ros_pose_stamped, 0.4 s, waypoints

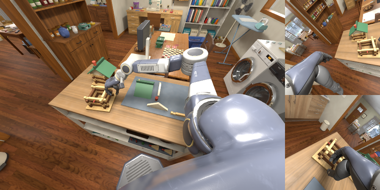R 556 -58 148, 4 4 -100, 48 88 5, 23, tips 15 27 125, 24 65 125, 6 66 126, -10 41 64, -22 39 60. L 465 306 426, 0 0 -100, -100 0 0, 96, tips 15 12 123, 21 -106 124, 4 -106 125, -13 -107 122, -28 -104 102. Base. Head -28 51. Camera 101 -35 643, 55 -30 -78, -47 -88 0
right_pose: {position: {x: 0.5556, y: -0.0577, z: 0.1484}, orientation: {x: 0.248, y: 0.968, z: 0.022, w: 0.016}}
right_gripper: {position: 0.0232}
right_thumb: {thumb_x: 0.0148, thumb_y: 0.0274, thumb_z: 0.1246}
right_index: {index_x: 0.0240, index_y: 0.0654, index_z: 0.1250}
right_middle: {middle_x: 0.0061, middle_y: 0.0659, middle_z: 0.1256}
right_ring: {ring_x: -0.0100, ring_y: 0.0407, ring_z: 0.0642}
right_little: {little_x: -0.0217, little_y: 0.0387, little_z: 0.0595}
left_pose: {position: {x: 0.4649, y: 0.3061, z: 0.4264}, orientation: {x: 0.707, y: -0.707, z: 0.000, w: 0.002}}
left_gripper: {position: 0.0960}
left_thumb: {thumb_x: 0.0151, thumb_y: 0.0120, thumb_z: 0.1231}
left_index: {index_x: 0.0211, index_y: -0.1057, index_z: 0.1242}
left_middle: {middle_x: 0.0040, middle_y: -0.1062, middle_z: 0.1253}
left_ring: {ring_x: -0.0125, ring_y: -0.1069, ring_z: 0.1215}
left_little: {little_x: -0.0281, little_y: -0.1044, little_z: 0.1022}
base: {forward: 0.0000, left: 0.0000, turn_left: 0.000}
head: {pan: -0.493, tilt: 0.895}

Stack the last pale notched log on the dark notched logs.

right_pose: {position: {x: 0.4646, y: -0.1703, z: 0.1492}, orientation: {x: 0.046, y: 0.998, z: 0.030, w: 0.005}}
right_gripper: {position: 0.0230}
right_thumb: {thumb_x: 0.0149, thumb_y: 0.0272, thumb_z: 0.1246}
right_index: {index_x: 0.0239, index_y: 0.0654, index_z: 0.1250}
right_middle: {middle_x: 0.0060, middle_y: 0.0666, middle_z: 0.1256}
right_ring: {ring_x: -0.0100, ring_y: 0.0407, ring_z: 0.0649}
right_little: {little_x: -0.0215, little_y: 0.0387, little_z: 0.0596}
left_pose: {position: {x: 0.4650, y: 0.3055, z: 0.4274}, orientation: {x: 0.707, y: -0.707, z: 0.000, w: 0.001}}
base: {forward: -0.0001, left: 0.0001, turn_left: 0.000}
head: {pan: -0.491, tilt: 0.893}
